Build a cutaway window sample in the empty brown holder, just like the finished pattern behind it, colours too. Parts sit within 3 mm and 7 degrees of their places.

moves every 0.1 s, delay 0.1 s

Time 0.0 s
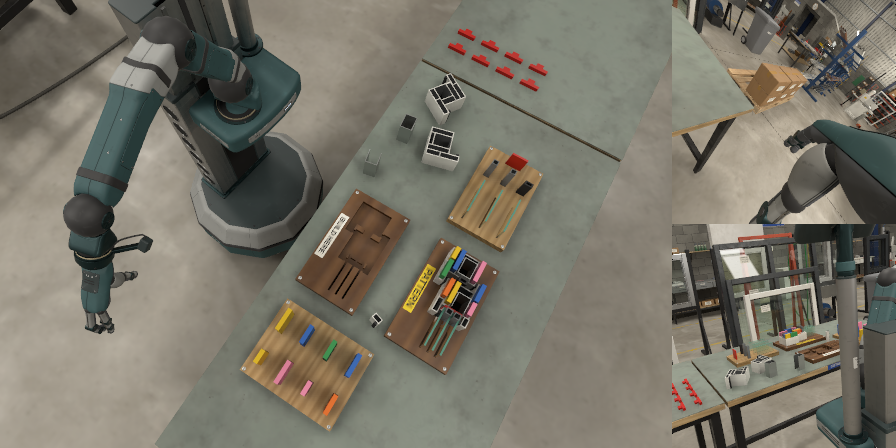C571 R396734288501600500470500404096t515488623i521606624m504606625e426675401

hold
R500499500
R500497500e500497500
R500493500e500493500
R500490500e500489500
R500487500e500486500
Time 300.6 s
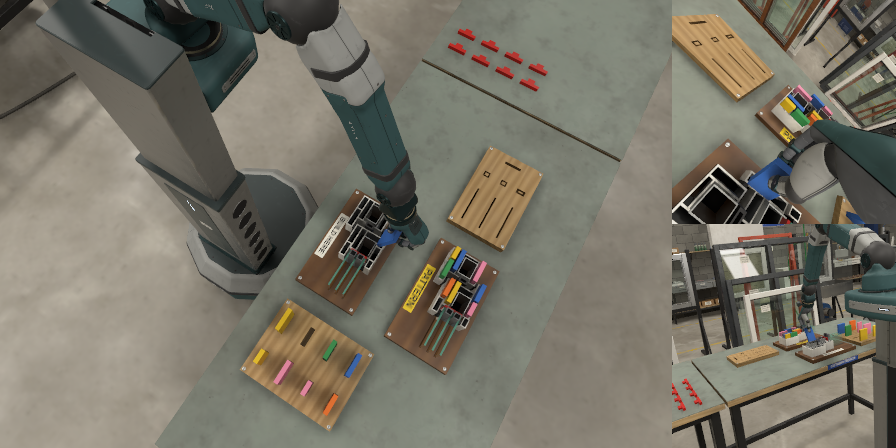C571 R543746331470594514580533450006t515534624i521555625m504555625e494615366

R501502499
R502501500
R504500501
R504500501
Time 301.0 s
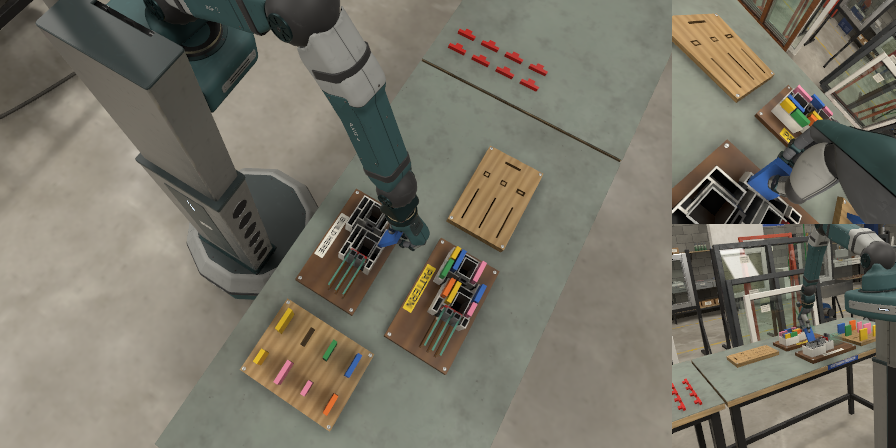C571 R544746331470594515580533450006t515534624i521555625m504555625e495615366

R503501501499500499500
R499500503496500495500
R494499505492499490500
R491500507490499488500
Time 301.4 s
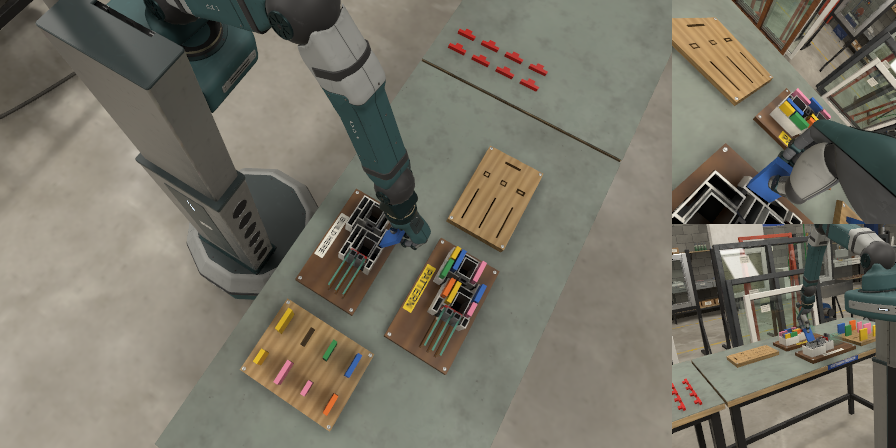C571 R545746331475596510582527449006t515534624i521555625m504556625e494615367

R491500508490499488500
R490502508489498488500
R490503508489498488500
R494502505494499492500
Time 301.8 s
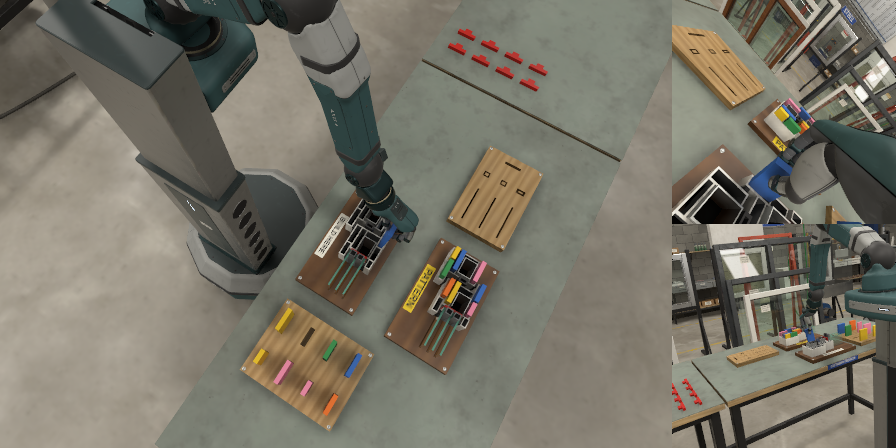C571 R541747334496600492586500449006t515534624i521555625m504556625e493611368

R498501502
R500500501500500500500
hold
hold
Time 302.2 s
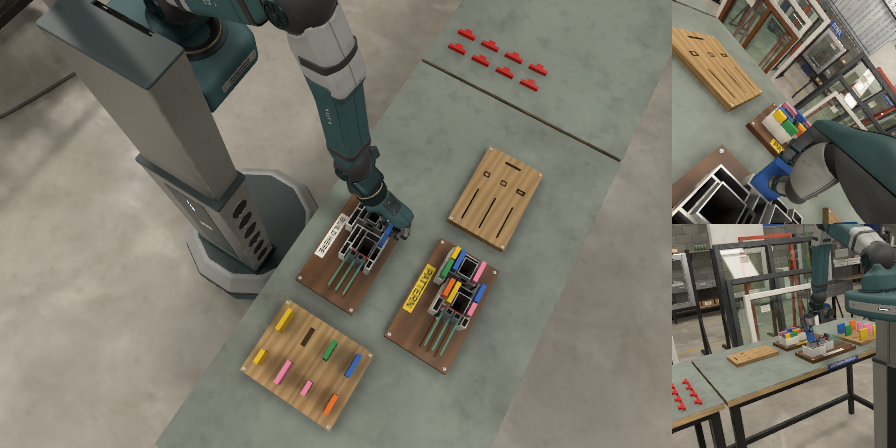C571 R540747335498600490586497449006t515534624i521555625m504556625e493611368

R500500500
R499502499
R498505498
R497507497499500500500
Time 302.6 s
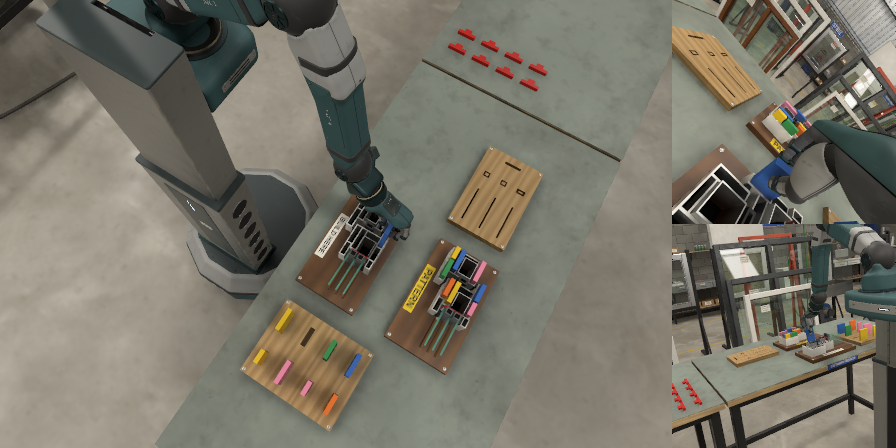C571 R540748334498600490586497449006t515534624i521555625m504556625e493612368

R497508496
R498510497
R499514498500500501500
R499516499i499491497m501495498
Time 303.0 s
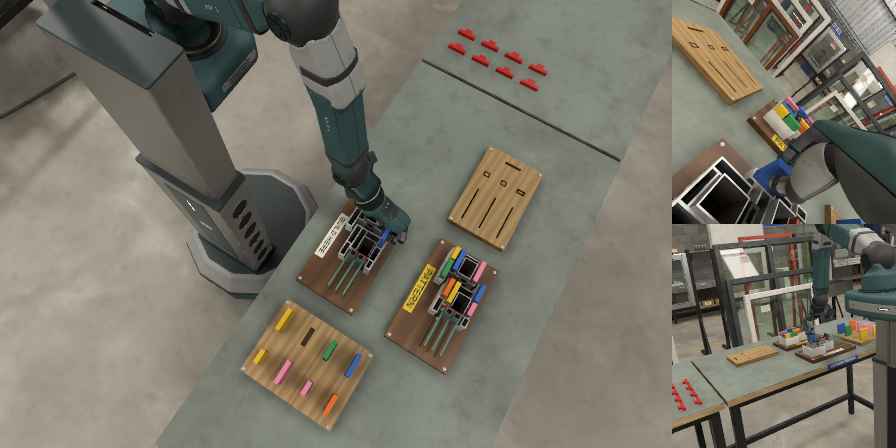C571 R539752333497599490586497449006t515534624i521555625m504556625e494615366

R499514500
R500509500
hold
R499501500
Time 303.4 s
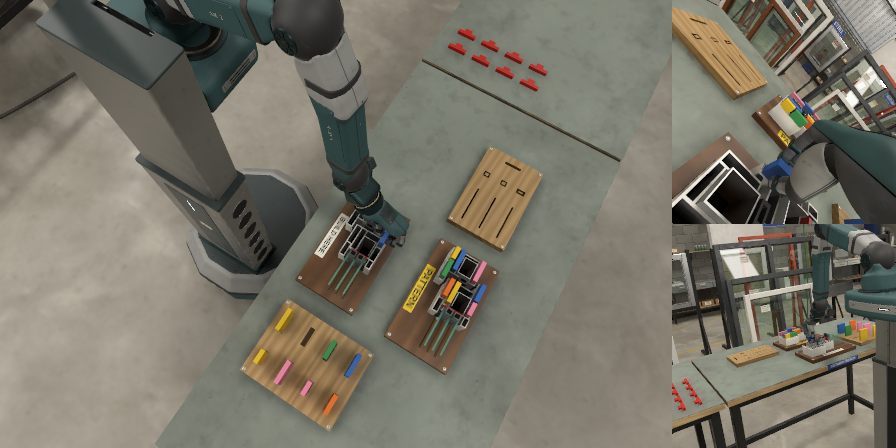C571 R539757333497599490586497449006t515534624i521554626m505555626e496620364

hold
hold
Rt500506499i500496499m500498499
Rt500501500i500500501m500499500
Rt500498500i500502500m500502500
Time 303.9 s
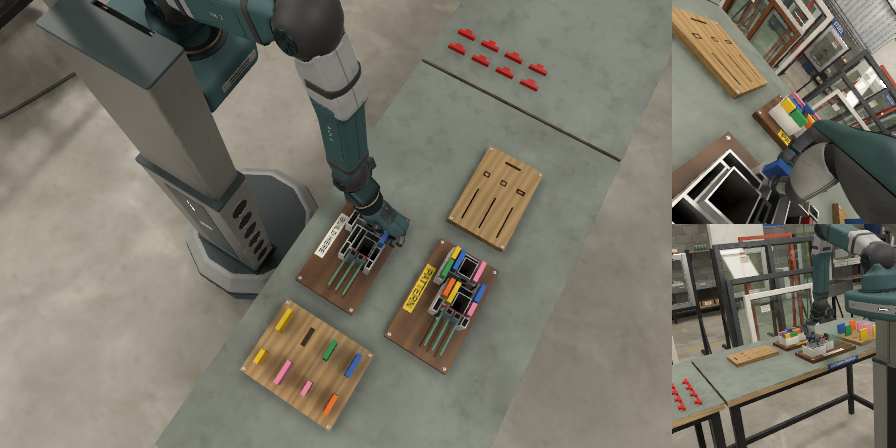C571 R539757333497599490586497449006t515533624i521555626m505555626e496620364

Rt500496500i500504500m500504500
Ri500505500m500505500
Ri500503500
Rt500501500i500505499m500504500
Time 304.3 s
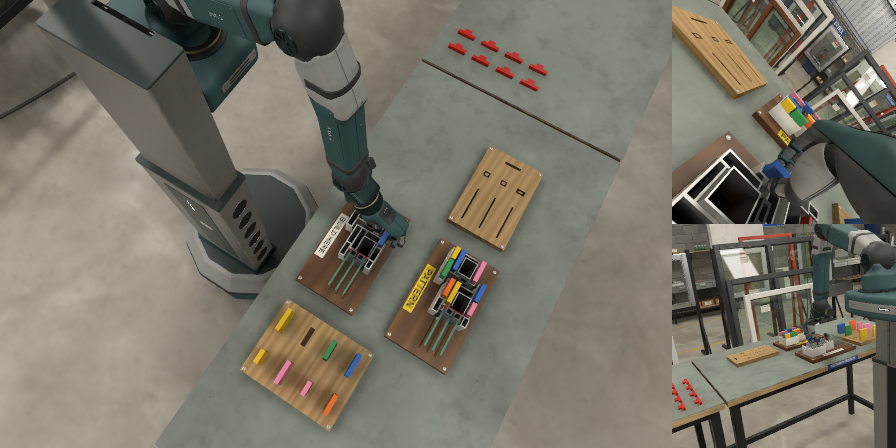C571 R539757333497599490586497449015t515530624i521559626m505560626e496620364

hold
hold
Ri500501500
R500496500
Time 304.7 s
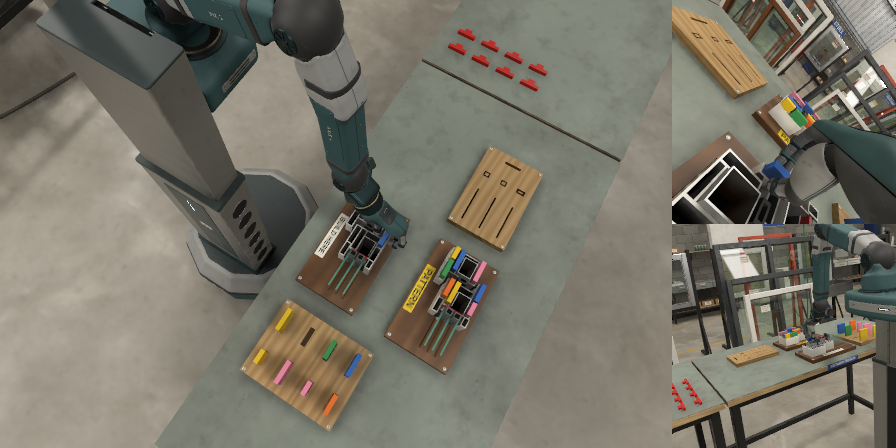C571 R539757333497599490586497449017t515531624i521563625m505563626e496620364

R500489500
R500480501
R501473501
R507474509501500499500
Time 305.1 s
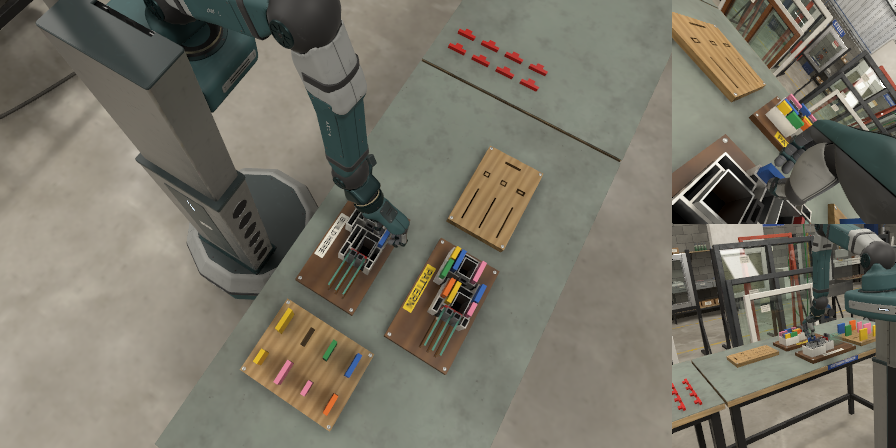C571 R539751333497599490586497449017t515531624i521563625m505563626e493613367

R518483522504500498500
R526492531506500497500
R530497535507500497500
R531498536507500497500
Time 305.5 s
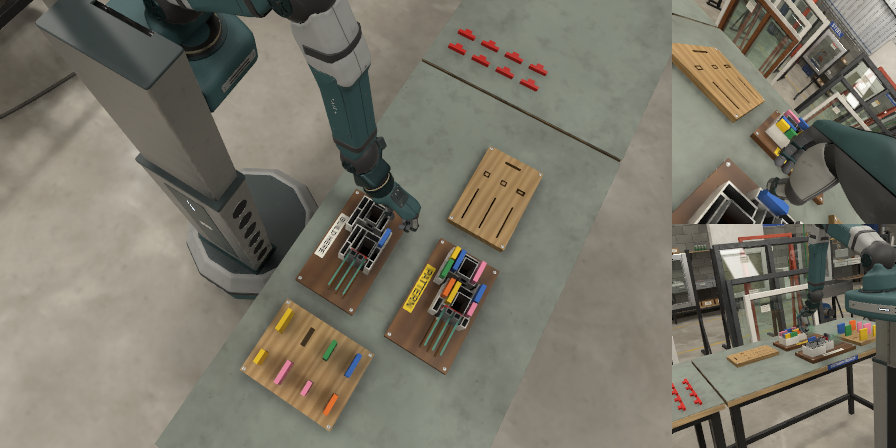C571 R546744341500600495586497449017t515531624i521563625m505563626e495609372

R530499537507500497500
R530499537507501497500
R531499537507501497500
R524499530506501498500
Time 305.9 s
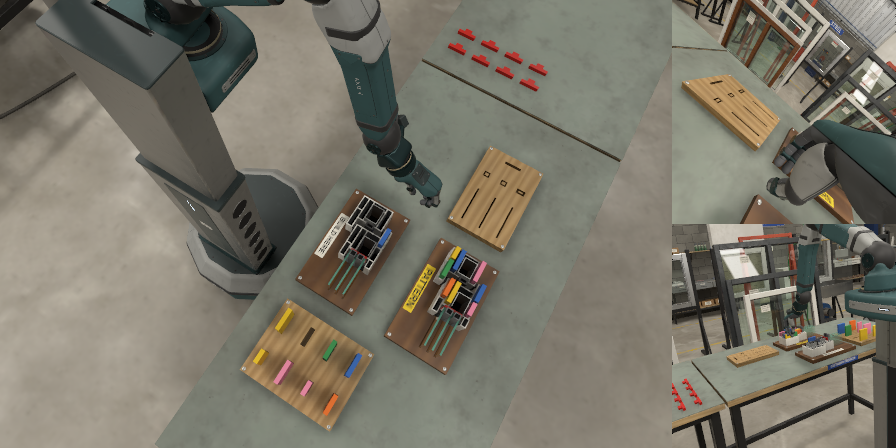C571 R559744357504600505585499448017t515531624i521563625m505563626e500610381

R511500515
R503500504
hold
hold
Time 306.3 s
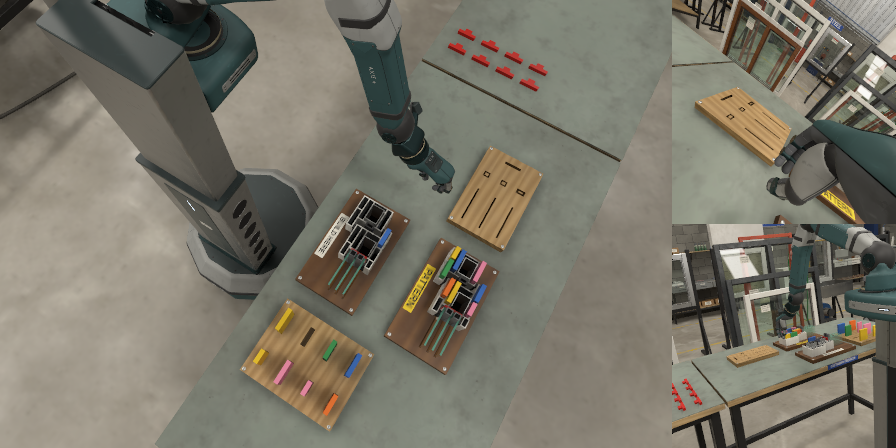C571 R566744364506599511585501447017t515531624i521563625m505563626e503611385

hold
hold
B496500500
B489500500
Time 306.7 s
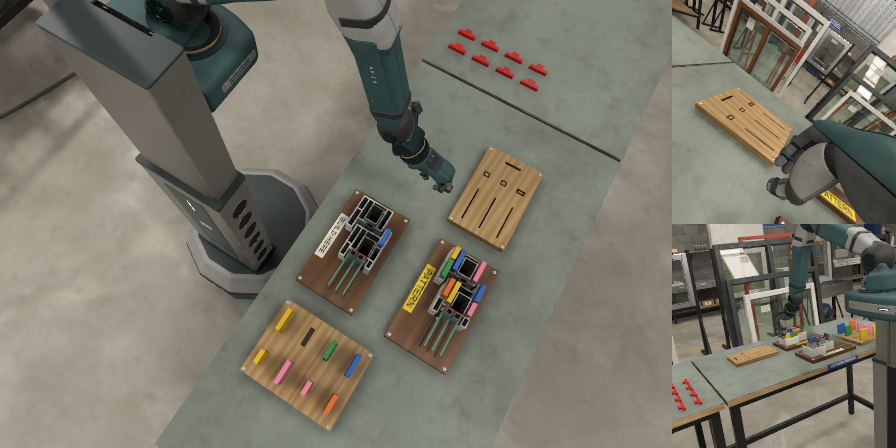C571 R566744365506599511585500447017t515531624i521563625m505563626e503611385

B481500500
B473500500
B466500500
B459500500
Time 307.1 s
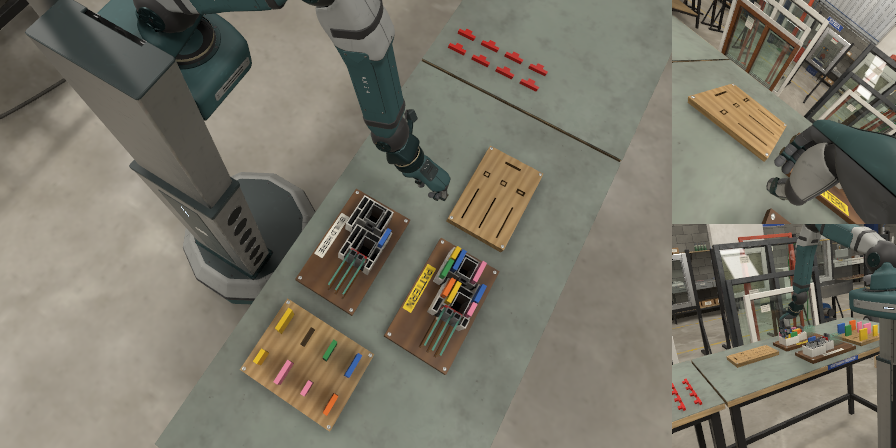C571 R562744358506599511585500447017t515531624i521563625m505563626e499611378

B453500500
B447500501
B442500501
B438500500
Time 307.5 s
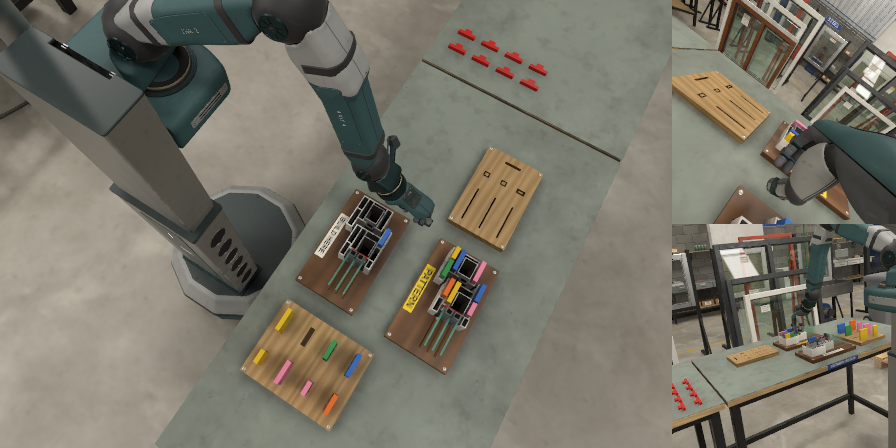C571 R551744341506599511585500447017t515531624i521563625m505563626e488611361

B434500500
B432500500
B430500501
B430500501
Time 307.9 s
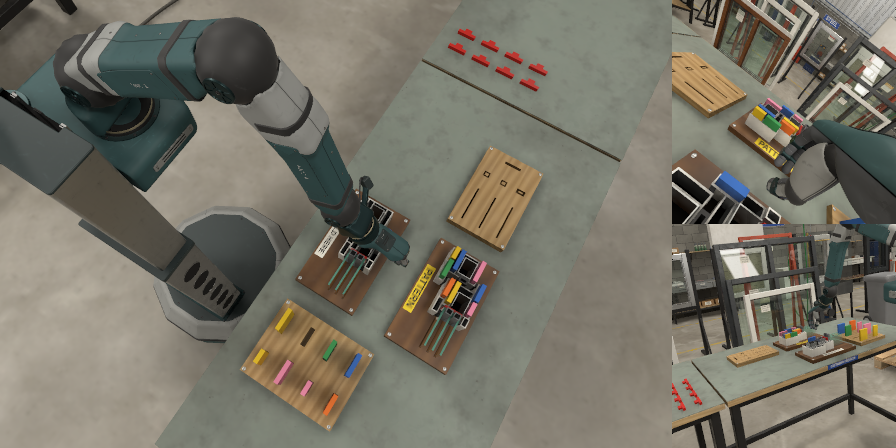C571 R534744313506599511585500447017t515531624i521563625m505563626e469611330

B430500500
B431500500
B432500500
B435500501
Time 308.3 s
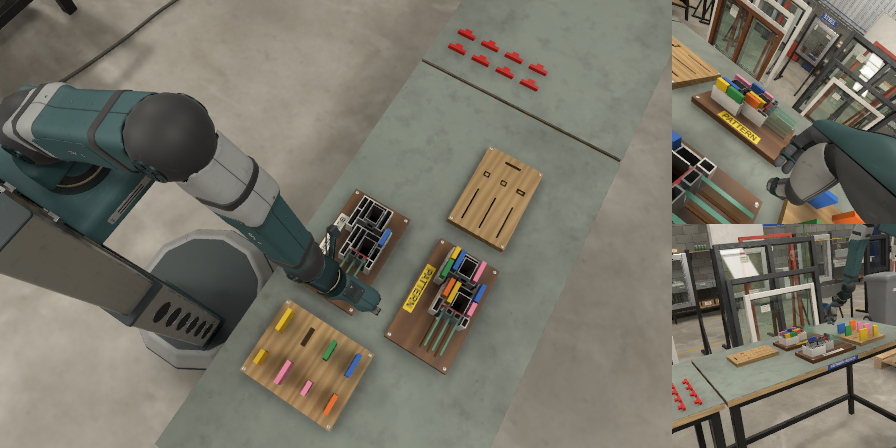C571 R520744290506599511585500448017t515531624i521563625m505563626e457611310

B439500501
R500500501 B443500500
B448500500
B454500500
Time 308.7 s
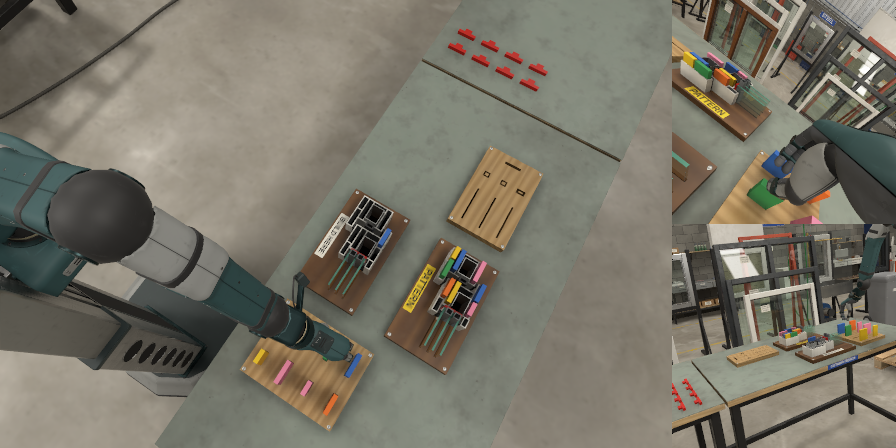C571 R506744267506599511585500448017t515531624i521563625m505563626e443611287

B461500500
B468500500
B475500500
B482500500
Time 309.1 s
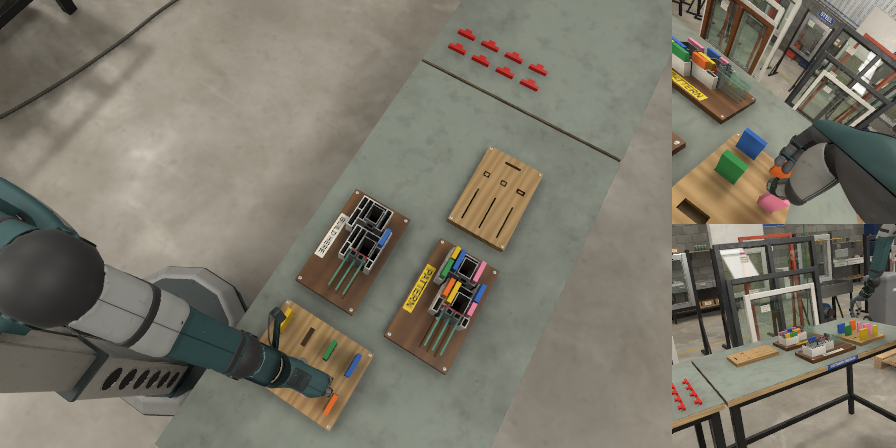C571 R496744251506599511585500448017t515531624i521563625m505563626e432611270

B491500500
hold
hold
hold
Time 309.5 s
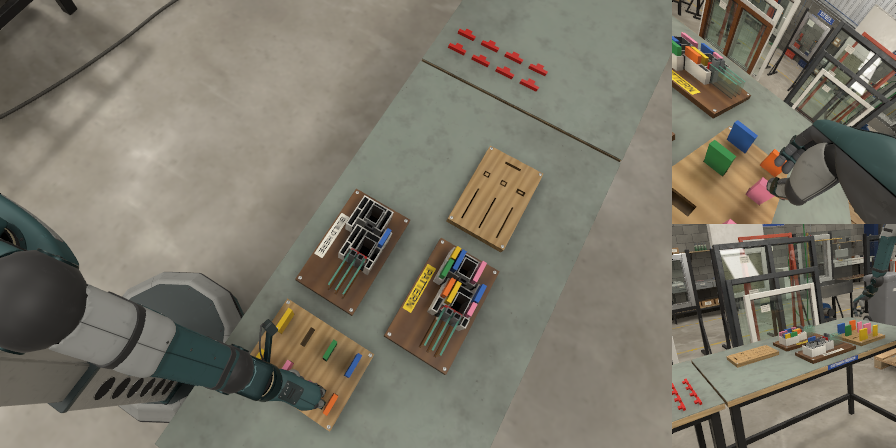C571 R494744248506599511585500448017t515531624i521563625m505563626e431611268

hold
R498510496t500495500i500505500m499505499
R497521495499500500500
R497522496t500495500m500504500
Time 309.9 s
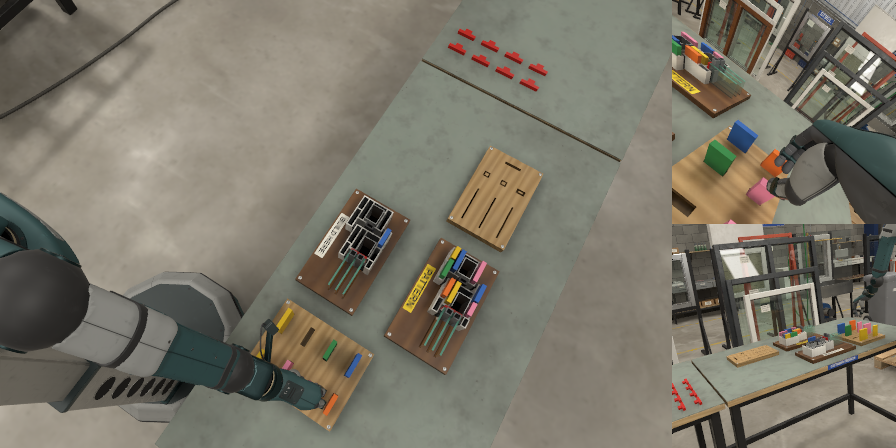C571 R494745248506599510585500448019t515530624i521564625m504564625e432613268

R498518497
R499514499
R500511500
R500506500
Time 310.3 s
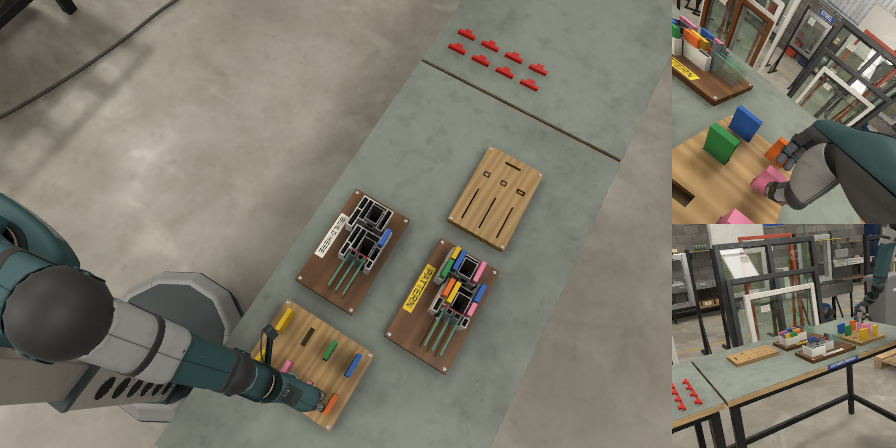C571 R493754246506599510585500448028t515525624i521568625m504568625e435619266

R500502500
hold
hold
Rt500505500i500495500m500495500
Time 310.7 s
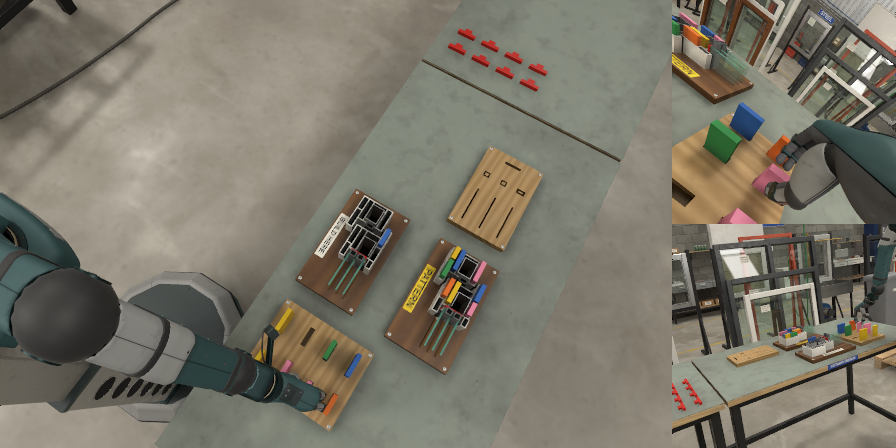C571 R493755247506599510585500448028t515525624i521568625m504568625e435621265

hold
Ri500495500m500495500
Rt500504500i500495500m500495500
Ri500495500m500495500
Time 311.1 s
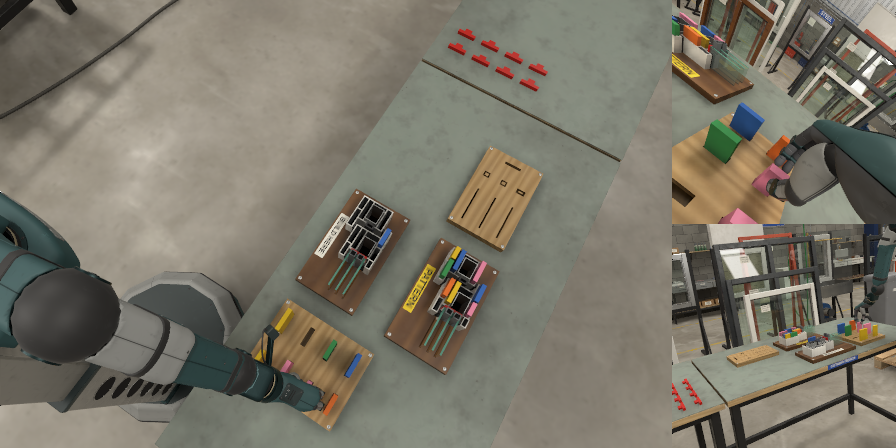C571 R493755247506599510585500448018t515530624i521563625m504563626e435621265

Rt500503500i500495500m500495500
Rt500504500i500495500m500494500
Rt500504500i500495500m500494500
Rt500499500i500494500m500497500
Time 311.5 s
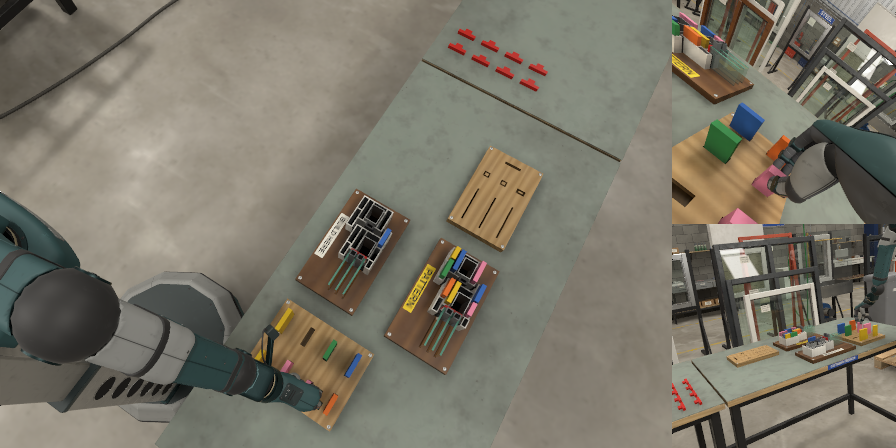C571 R493755247506599510585500448009t515533624i521557626m504557626e435621265

Rt500503499i500498499m500499499
Rt501510497i500496498m500498498
Rt501516495i500495497m500497498
R500496500i499493497m500496498
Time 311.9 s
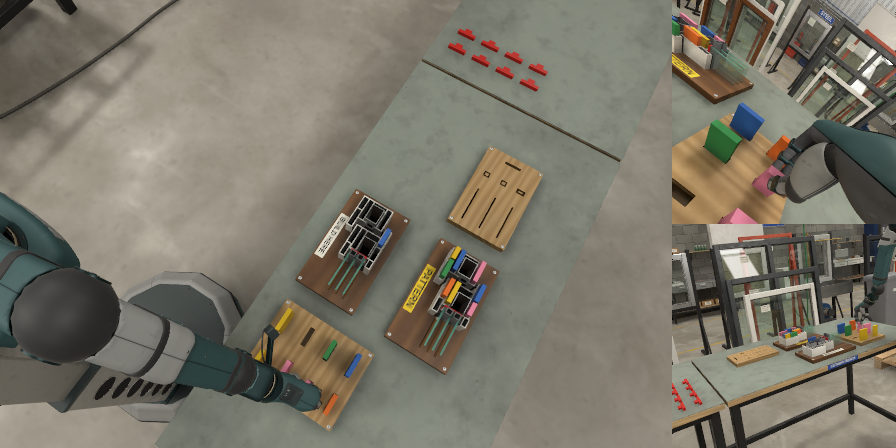C571 R493755247506599510585500448007t515534624i521555625m504556626e435621265

R500490500t501513496i499492497m500495498
R500483500
R499478500
R500471500
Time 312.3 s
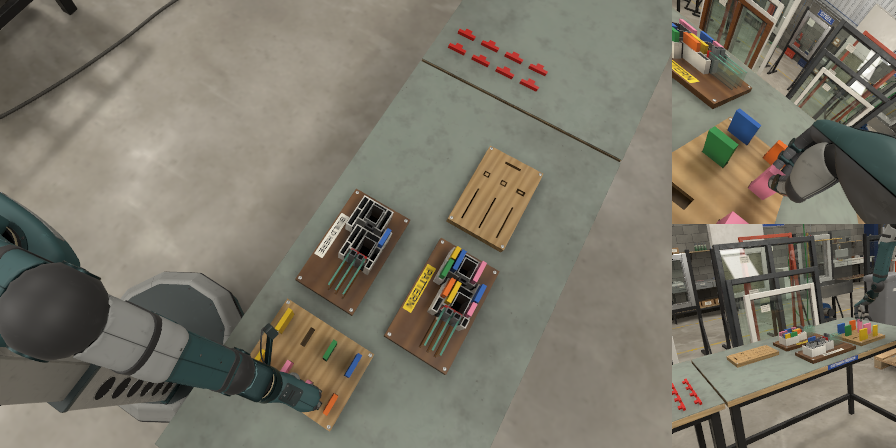C571 R493750246506599510585500448006t515535624i521556625m504556626e434617266

R500464500
R497462495500500503500
R491467485500500506500
R486477474501501510500
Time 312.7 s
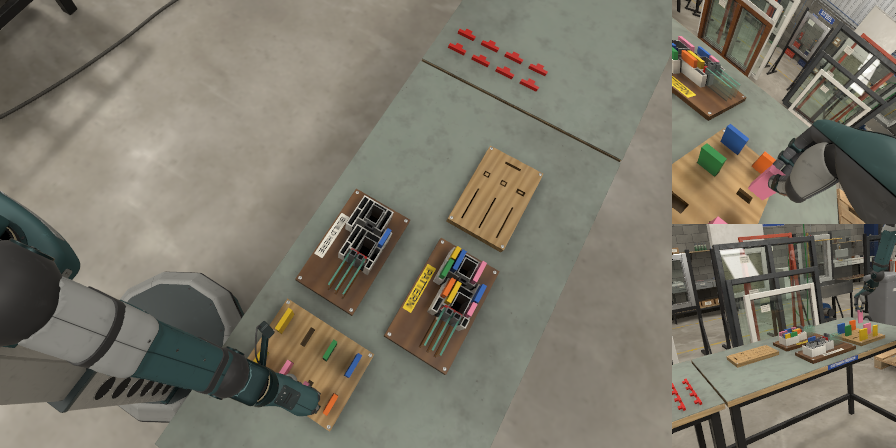C571 R492735245504599509585502448006t515535624i521556625m504556626e427606268

R482489465502501513500
R480496461502501514500
R478498460503501514500
R477498459504501513500
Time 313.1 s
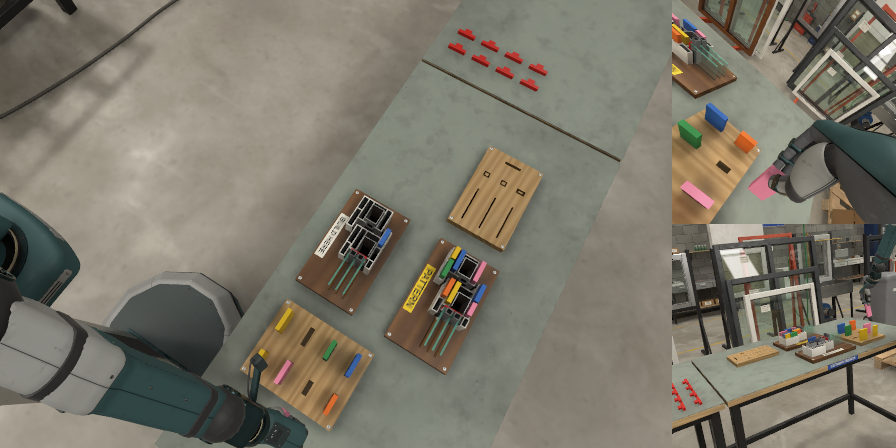C571 R483730230485598513582519447006t515535624i521556625m504556626e421601263

R477498458505501513500
R482498467504500510500
R491499484
R498500496500500501500
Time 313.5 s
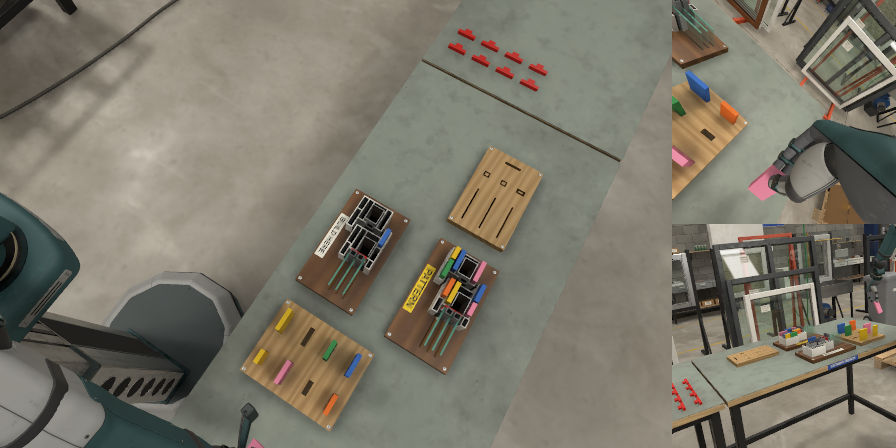C571 R474729216470593519577536447006t515535624i521556625m504556626e418604254

hold
hold
hold
hold
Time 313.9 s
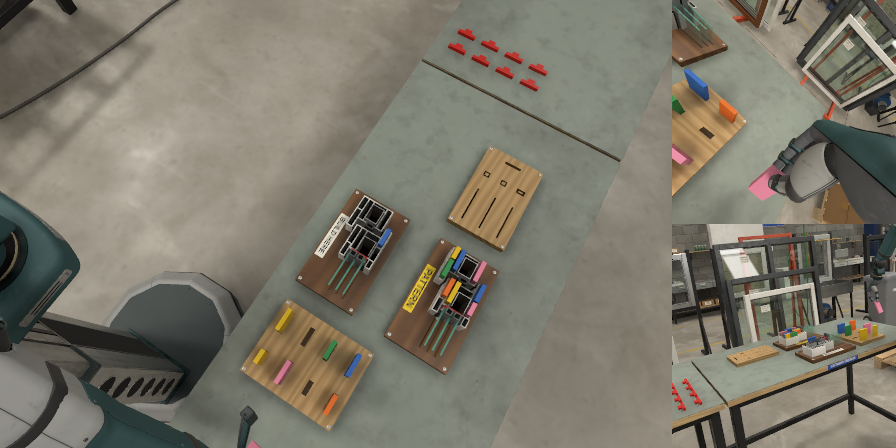C571 R474729215469593519577536447006t515535624i521556625m504556626e418605254

B504500500
B512500500
B521500500
B529500500
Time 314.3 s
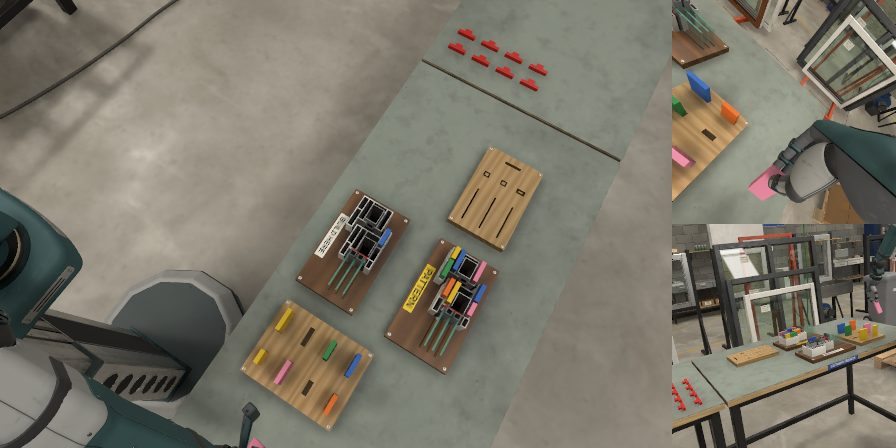C571 R476729218469593519577536447006t515535624i521556625m504556626e420605256

B537500500
B544500500
B551500500
B556500500
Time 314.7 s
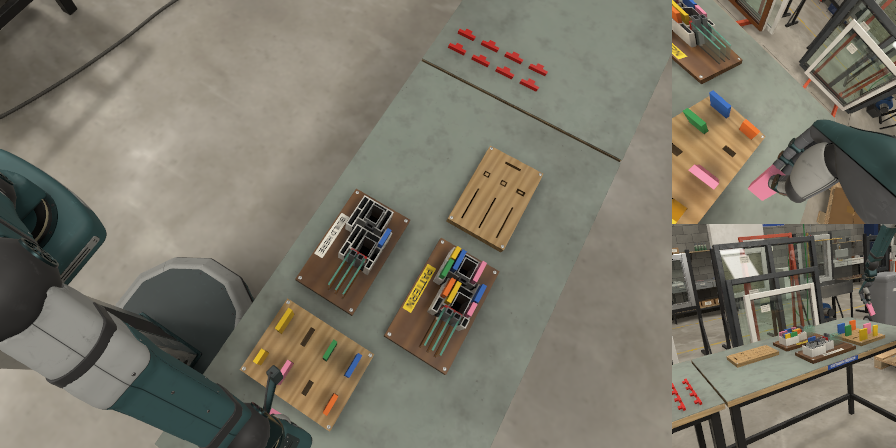C571 R485729233469593519577536447006t515535624i521556625m504556626e428605269

B561500499
B565500499
B568500500
B569500500
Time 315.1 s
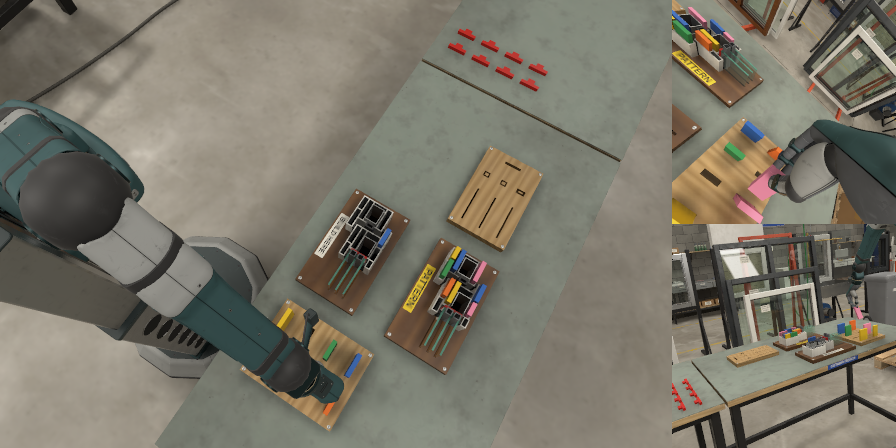C571 R499729256469593519577536447006t515535624i521556625m504556626e441605292

B569500500
B568500500
B567500500
B565500499
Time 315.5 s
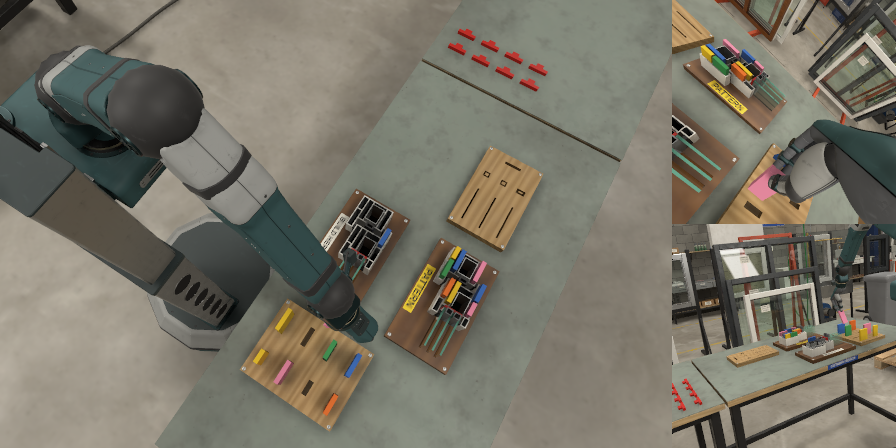C571 R515729282469593519577536447006t515535624i521556625m504556626e457605317

B561500499
B556500500
B550500500
B544500500
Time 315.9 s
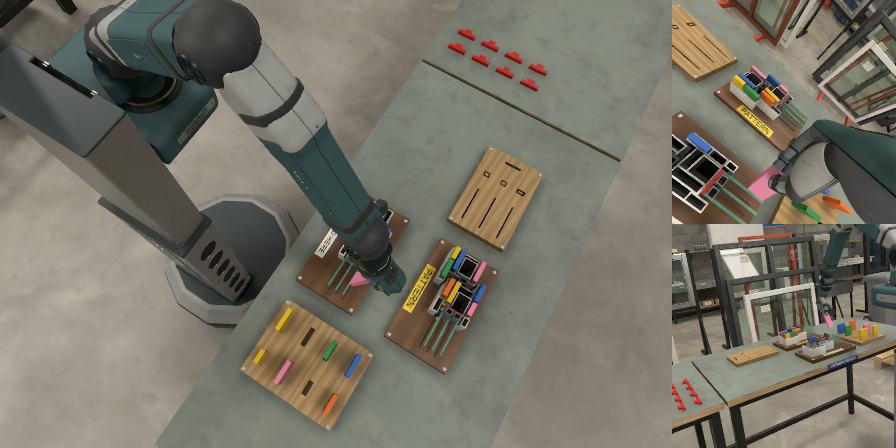C571 R528729305469593519577536447006t515535624i521556625m504556626e471605340

B537500500
B529500500
B521500500
B512500500
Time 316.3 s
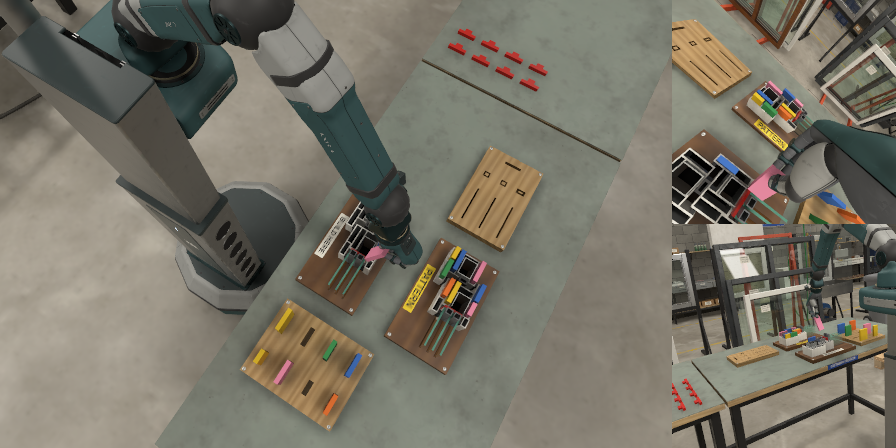C571 R536729317469593519577536447006t515535624i521556625m504556626e480605355

hold
hold
R503502503500499499500 B500500500
R507505508499498499500
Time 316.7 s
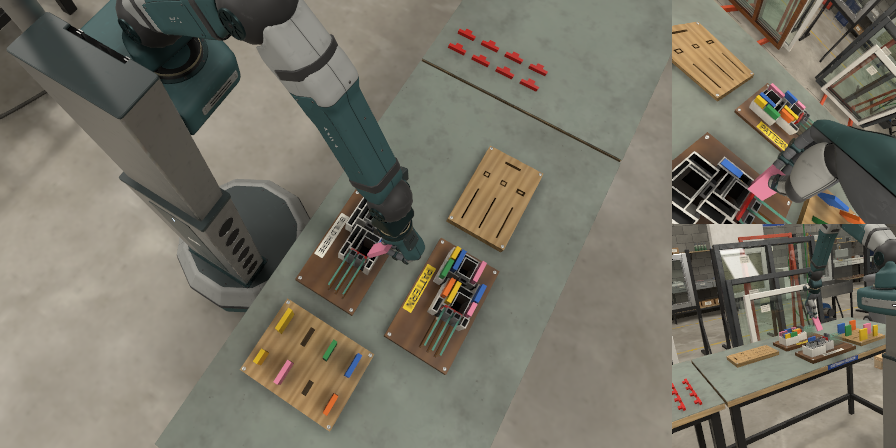C571 R537729319470593519577536447006t515535624i521556625m504556626e482605357

R506510508
R502515503
R500520499
R500521499
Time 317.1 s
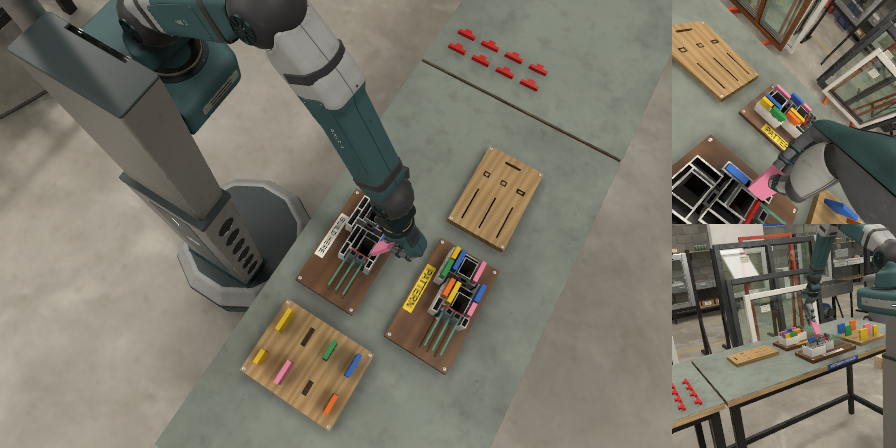C571 R539735321470594518578535448006t515535624i521556625m504556626e484607358

R500513501
R500504501
hold
hold
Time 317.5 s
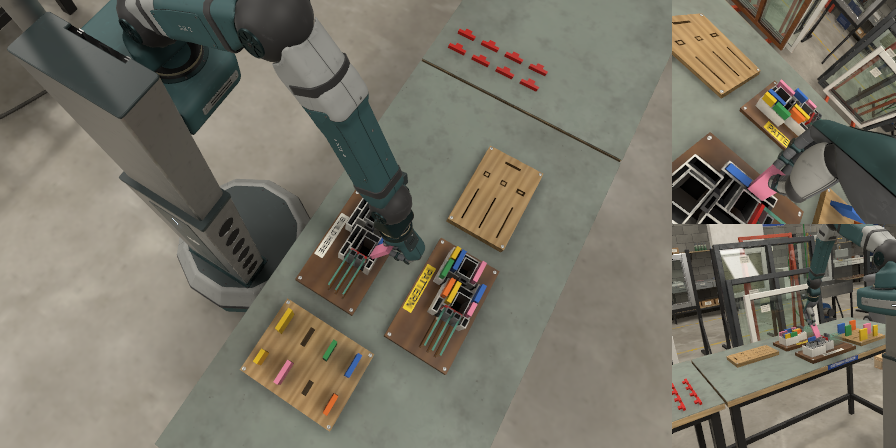C571 R539739321470594518578535448006t515535624i521556625m504556626e486611356

R500504500
R500507500
R500506500
R500504500
